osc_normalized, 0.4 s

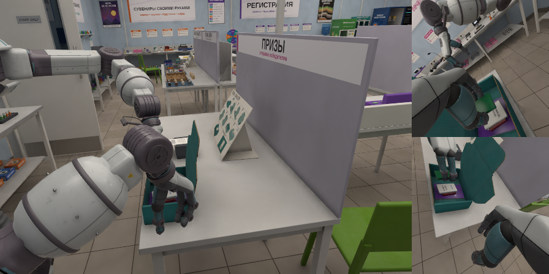R 673 -320 930, -19 -16 -97, 74 63 -25, 50, tips 21 23 153, 30 93 155, 6 93 155. L 637 -23 911, 12 1 -99, -10 100 0, 40, tips 22 -27 153, 30 -87 154, 6 -87 155. Base. Camera 690 -871 1400, 14 91 -39, 99 -17 -3

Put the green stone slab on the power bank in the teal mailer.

[0.000, 0.000, 0.000, 0.000, 0.000, 0.000, 0.16, 0.000, 0.000, 0.000, 0.000, 0.000, 0.000, 0.000, 0.000, 0.000, 0.096, -0.009, -0.341, -0.016, 0.156, -0.002, 0.58, 0.000, 0.000, 0.000, 0.000, 0.000, 0.000, 0.000, 0.000, 0.000, 0.000, 0.000, 0.000]
